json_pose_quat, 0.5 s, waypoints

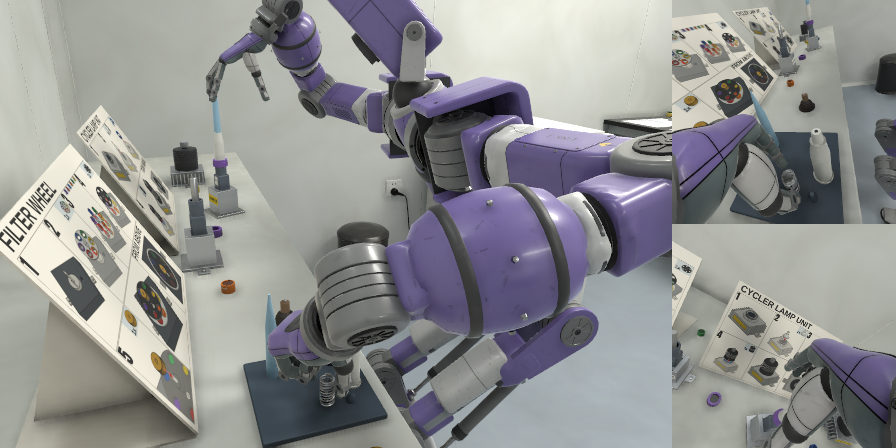R 454 -268 304, 0 0 -100, 100 0 0, 96, tips 15 -12 123, 21 106 124, 4 106 125, -13 107 122. L 306 399 44, -21 -21 -96, -71 71 0, 18, tips 15 -23 124, 15 -71 126, 7 -43 74, -10 -40 66. Base. Camera 335 871 423, -8 -93 -36, -100 9 0
{"right": {"position": [0.454, -0.268, 0.304], "rotation": [0.000, 0.707, 0.707, 0.000], "gripper": 0.096, "thumb": [0.015, -0.012, 0.123], "index": [0.021, 0.106, 0.124], "middle": [0.004, 0.106, 0.125], "ring": [-0.013, 0.107, 0.122]}, "left": {"position": [0.306, 0.399, 0.044], "rotation": [0.137, 0.377, -0.914, 0.056], "gripper": 0.018, "thumb": [0.015, -0.023, 0.124], "index": [0.015, -0.071, 0.126], "middle": [0.007, -0.043, 0.074], "ring": [-0.010, -0.040, 0.066]}, "base": [0.000, 0.000, 0.000]}

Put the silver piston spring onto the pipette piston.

{"left": {"position": [0.305, 0.398, 0.042], "gripper": 0.010, "thumb": [0.015, -0.028, 0.124], "index": [0.016, -0.064, 0.125], "ring": [-0.010, -0.041, 0.065]}}
